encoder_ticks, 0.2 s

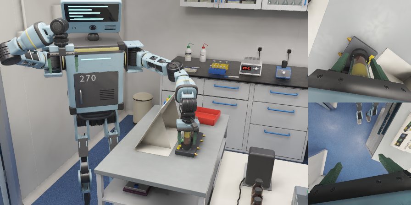R joints 122 38 -73 100 -66 115 -110, 389 -187 432, 0 0 -100, 0 100 0, 110. L joints 97 35 -110 49 -77 72 -2, 594 386 64, -1 0 -100, -24 -97 0, 66. Torso joints 506. Base. Camera 1934 -202 840, -89 27 -36, 29 96 1
3434,2483,1216,3191,1301,3357,800,110,3153,2449,799,2608,1167,2869,2029,66,506,0,0,2048

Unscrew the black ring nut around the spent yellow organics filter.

3431,2483,1215,3191,1300,3356,799,110,3151,2450,797,2611,1166,2868,1713,66,507,0,0,2048
